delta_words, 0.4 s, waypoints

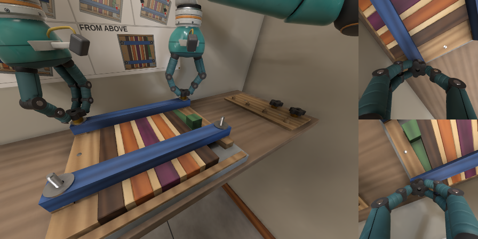R 15 120 347, -3 100 -1, -99 -3 -13, 22, tips 0 -20 145, 12 19 146, -12 19 146. L -224 121 219, 0 100 1, -6 1 -100, 22, tips 0 21 145, 12 -18 146, -12 -18 146. Base. Head -22 33. Camera 211, 0 55 84, 100 0 0

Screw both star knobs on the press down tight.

R left 1 down 1 near 1 ccw 6 open 5t500497500i500503500m500503500 L left 1 down 1 ccw 6 open 5t500503500i500497500m500497500 B500500500
